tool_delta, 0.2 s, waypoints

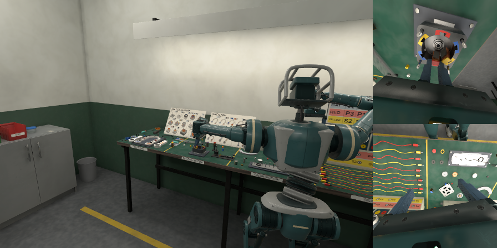R 782 303 1207, 0 100 0, -98 0 20, 110. L 90 544 1541, -22 96 16, -48 3 -88, 17. Base. Camera 611, 0 23 97, 100 -2 0

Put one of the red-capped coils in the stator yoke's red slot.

R500500500 L502499501499501499510 B500500500
